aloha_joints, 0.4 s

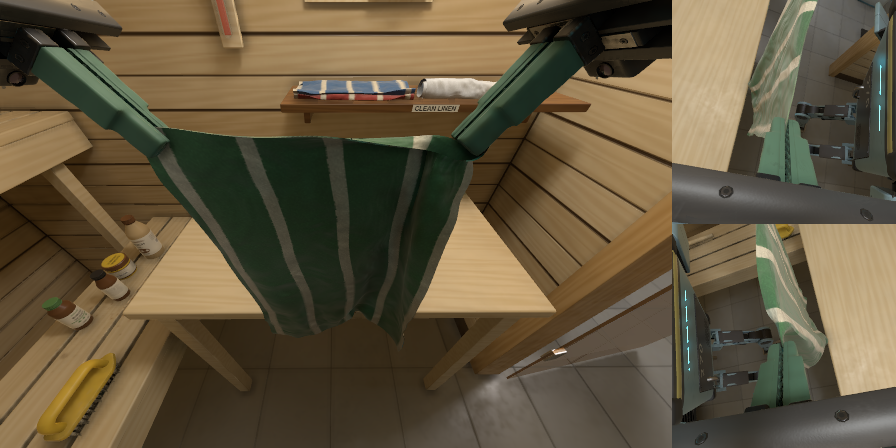R joints 145 45 -71 104 -43 87 -14, 395 -111 1197, -11 59 -80, 99 1 -13, 2. L joints -2 130 65 105 158 -76 142, 396 147 1195, -11 -62 -78, -99 0 13, 2. Torso joints 355. Base. Head 0 42. Camera 216 0 1262, 74 0 -67, 0 -100 0
[-0.038, 2.268, 1.133, 1.824, 2.755, -1.331, 2.486, 0.02, 2.539, 0.787, -1.242, 1.808, -0.750, 1.518, -0.252, 0.02, 0.355, 0.000, 0.000, 0.000, -0.002, 0.732]

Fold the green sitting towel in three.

[-0.104, 2.219, 1.066, 1.982, 2.651, -1.196, 2.461, 0.00, 2.458, 0.819, -1.310, 1.951, -0.854, 1.458, -0.253, 0.01, 0.355, 0.000, 0.000, 0.000, -0.004, 0.732]
